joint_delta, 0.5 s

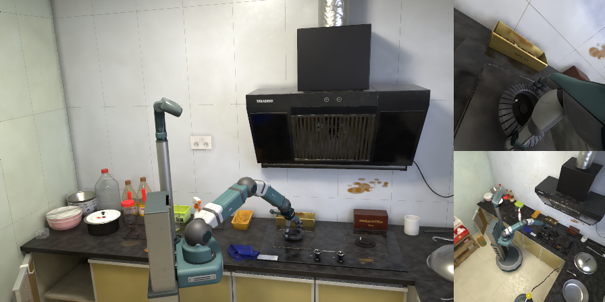R joints -39 65 63 17 1, 622 476 49, -3 -1 -100, 78 62 -3, 96, tips 15 -16 121, 21 112 120, 4 111 123. Torso joints 604. Base. Camera -9 -1489 1041, 13 96 -23, 99 -15 -5

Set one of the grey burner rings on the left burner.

R499525479496500500t497522503i500478506m500483502 B500500500
